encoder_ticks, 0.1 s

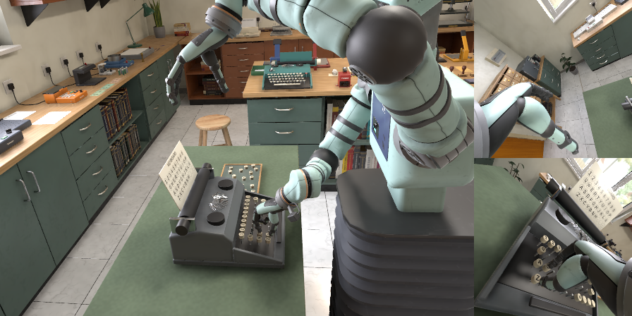R joints 34 -1 -59 99 39 -141 135, 373 52 77, 6 -2 -100, 95 -31 6, 12, tips 13 22 105, 12 56 105, 6 37 62. L joints 138 72 -99 97 134 -115 115, 469 241 544, 0 0 -100, -87 -50 0, 81, tips 13 10 103, 18 -89 104, 3 -90 105. Torso joints 321. Base. Camera 306 888 746, 14 -88 -46, -99 -12 -7
2434,2038,1374,3180,2494,438,3582,12,13,22,105,12,56,105,6,37,62,3618,2864,923,3154,3568,742,3356,81,13,10,103,18,-89,104,3,-90,105,321,0,0,2048

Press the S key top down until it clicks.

2439,2046,1359,3164,2485,469,3583,12,13,22,105,12,56,105,6,36,62,3616,2863,923,3153,3567,743,3355,81,13,10,103,18,-89,104,3,-90,105,321,0,0,2048
